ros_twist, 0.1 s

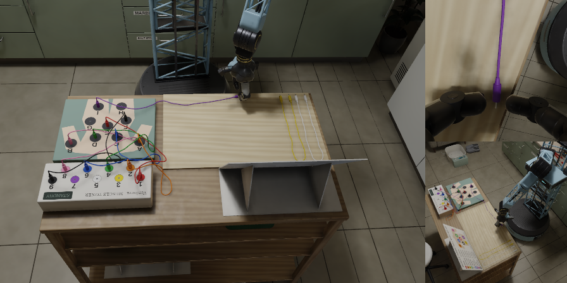R 622 142 831, 0 -1 -100, -99 -11 0, 22, tips 0 -24 158, 30 125 157, 0 21 160, -30 125 157. Base. Camera 1691 -246 1970, -58 16 -80, 19 98 6

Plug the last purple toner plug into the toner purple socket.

twist: {linear: {x: -0.006, y: 0.007, z: -0.067}, angular: {x: 0.04, y: -0.01, z: 0.00}}
gripper: {position: 0.022}
thumb: {thumb_x: 0.000, thumb_y: 0.000, thumb_z: 0.000}
index: {index_x: 0.000, index_y: 0.000, index_z: 0.000}
middle: {middle_x: 0.000, middle_y: 0.000, middle_z: 0.000}
ring: {ring_x: 0.000, ring_y: 0.000, ring_z: 0.000}
cmd_vel: {linear: {x: 0.000, y: 0.000}, angular: {z: 0.00}}
